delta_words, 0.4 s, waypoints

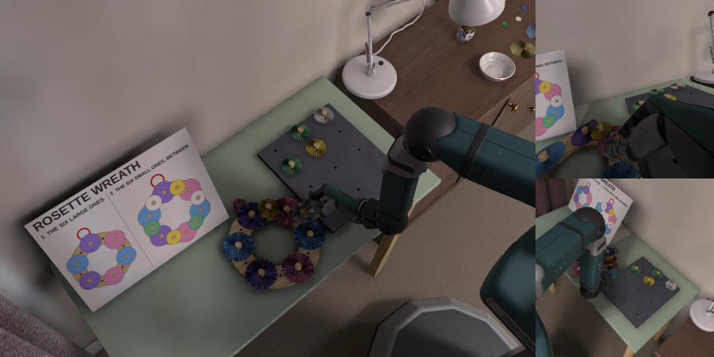R 92 1261 609, -79 60 -15, -19 0 98, 4, tips 16 33 124, 16 59 125, 7 45 62. Base. Camera 2132, 0 87 49, 100 1 0

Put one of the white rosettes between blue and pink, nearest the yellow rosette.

R left 2 down 6 near 5 tipaway 0 close 4t501511497i502490497m500499501 B500500500
